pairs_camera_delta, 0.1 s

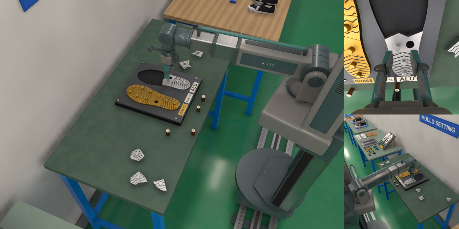R -15 -200 1506, 1 61 79, 40 -73 56, 33. Base. Camera 2009, -1 -61 -79

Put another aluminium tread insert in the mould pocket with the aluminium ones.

position x=+32 y=-52 z=+8 rotation rx=+0.0 ry=+3.7 rz=+4.7 | base forward=+0 left=+0 turn_left=+0.0
